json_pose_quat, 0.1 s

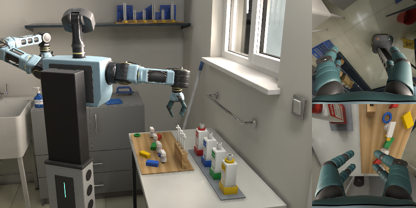R 425 -413 223, 0 -1 -100, -47 88 0, 43, tips 19 -29 131, 19 30 131, -19 29 131, -19 -29 131. L 341 410 436, 0 0 -100, 0 -100 0, 112, tips 19 66 131, 19 -66 131, -19 -66 131, -19 66 131. Base. Camera -1424 -888 840, 91 30 -28, 31 -95 0
{"right": {"position": [0.425, -0.413, 0.223], "rotation": [0.003, 0.245, -0.970, 0.003], "gripper": 0.043, "thumb": [0.019, -0.029, 0.131], "index": [0.019, 0.030, 0.131], "middle": [-0.019, 0.029, 0.131], "ring": [-0.019, -0.029, 0.131]}, "left": {"position": [0.341, 0.410, 0.436], "rotation": [0.000, -1.000, 0.000, 0.001], "gripper": 0.112, "thumb": [0.019, 0.066, 0.131], "index": [0.019, -0.066, 0.131], "middle": [-0.019, -0.066, 0.131], "ring": [-0.019, 0.066, 0.131]}, "base": [0.000, 0.000, 0.000]}

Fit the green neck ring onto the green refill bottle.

{"right": {"position": [0.448, -0.342, 0.199], "rotation": [0.001, 0.245, -0.969, 0.000], "index": [0.019, 0.029, 0.131]}, "left": {"position": [0.342, 0.410, 0.436], "rotation": [0.000, -1.000, 0.000, 0.000]}}
